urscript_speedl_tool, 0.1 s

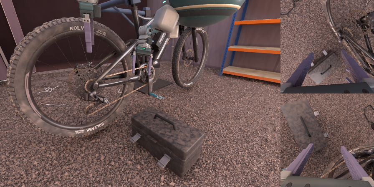R 3 206 747, -10 92 -37, -96 -19 -21, 80. L -191 42 551, -15 97 19, -17 -22 96, 80. Camera 675, -1 41 91, 100 1 0

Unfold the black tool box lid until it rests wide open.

speedl(in_tool([0.162, -0.137, 0.079, -0.22, 0.45, -0.44]), a=5) # right
rq_move(26) # right
speedl(in_tool([0.014, 0.039, 0.022, -0.20, 0.10, -0.60]), a=5) # left
rq_move(0) # left
